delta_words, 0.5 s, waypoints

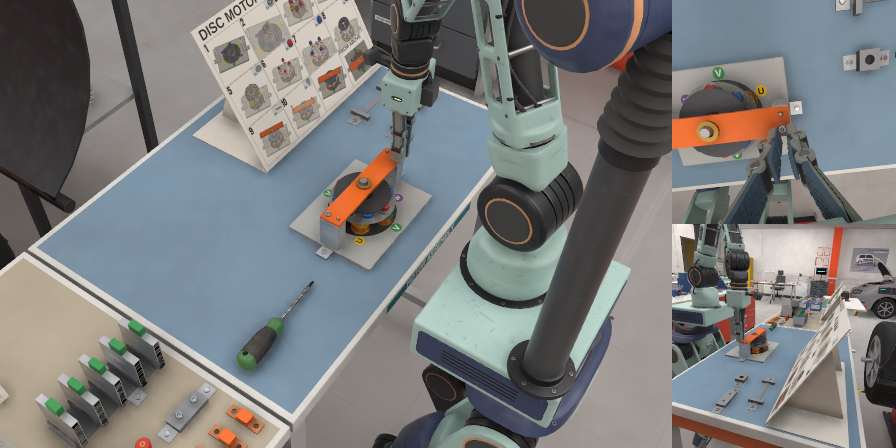R 128 942 1027, 0 100 1, 45 0 89, 9. Base. Camera 1039, 1 75 67, 100 -1 0

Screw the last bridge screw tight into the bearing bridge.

R left 7 near 4 cw 65 close 9 B500500500
